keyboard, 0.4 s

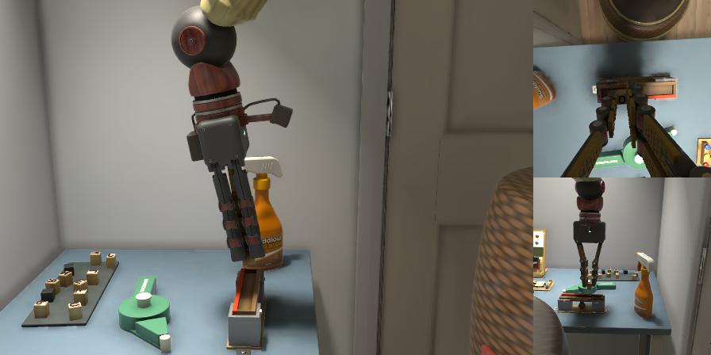R -29 276 748, 18 98 -1, -5 0 -100, 12. Base. Camera 381, 0 24 97, 100 1 0

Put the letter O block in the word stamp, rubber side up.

> f14 w2 x12
